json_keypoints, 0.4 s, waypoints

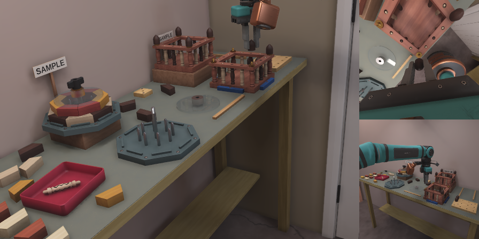R 690 35 1019, 0 0 -100, -36 -93 0, 23. Camera -127 950 1324, 73 -55 -41, -63 -77 -9
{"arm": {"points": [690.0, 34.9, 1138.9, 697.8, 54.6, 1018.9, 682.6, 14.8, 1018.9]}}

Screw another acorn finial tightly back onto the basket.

{"arm": {"points": [691.7, 34.9, 1106.2, 695.5, 44.1, 986.2, 688.3, 25.2, 986.2]}}
